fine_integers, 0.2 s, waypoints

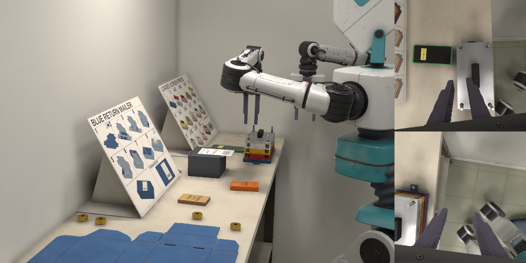R 420 -110 148, 0 0 -100, -82 -58 0, 54. L 523 84 143, 16 -18 -97, -74 -68 0, 26. Base. Camera -861 1591 561, 73 -65 -22, -66 -75 1
42049,-10984,14816,-27888,14396,42,5418,52337,8446,14322,27699,-12198,3386,2579,0,0,0

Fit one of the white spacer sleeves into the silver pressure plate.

42036,-11015,14824,-27891,14397,39,5418,55193,13649,13022,28625,-9547,4271,2979,-2,6,0
